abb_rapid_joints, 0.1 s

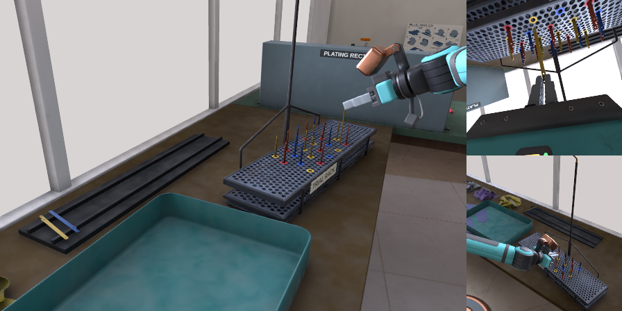R joints 37 -10 118 66 43 -84, 634 -254 195, 86 13 -50, -14 99 2, 5. Base. Camera 189 600 438, 65 -65 -39, -70 -72 2
MoveAbsJ [36.7,-10.4,118.3,65.5,42.9,-83.7], vmax, fine, tool0;
g_MoveTo 5.1;
Set_base [0.0,0.0,0.0];

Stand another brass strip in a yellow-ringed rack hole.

MoveAbsJ [36.6,-10.2,118.9,66.1,42.5,-84.6], vmax, fine, tool0;
g_MoveTo 6.2;
Set_base [-0.1,0.0,0.0];
